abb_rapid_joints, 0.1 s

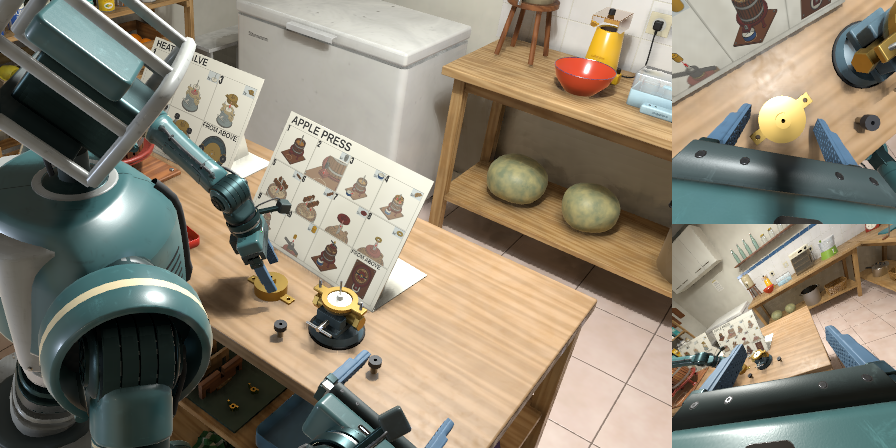R joints -10 29 62 138 -78 82 -7, 327 -343 357, 81 56 -18, 50 -82 -28, 110. L joints 79 75 -113 124 49 -46 -136, 394 286 51, 38 -14 -91, -36 -93 -1, 88. Torso joints 405. Base. Camera 3 -795 949, 37 75 -55, 92 -39 8
T_ROB_R: MoveAbsJ [-10.4,29.0,62.5,138.2,-77.8,81.9,-7.1], vmax, fine, tool0;
T_ROB_R: g_MoveTo 110.0;
T_ROB_L: MoveAbsJ [79.3,75.2,-112.7,124.3,49.0,-46.3,-135.6], vmax, fine, tool0;
T_ROB_L: g_MoveTo 87.9;
Set_torso [405.3];
Set_base [0.0,0.0,0.0];

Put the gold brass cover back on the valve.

T_ROB_L: MoveAbsJ [76.7,73.5,-113.3,122.0,46.0,-43.9,-134.1], vmax, fine, tool0;
Set_base [-0.1,-0.1,0.0];
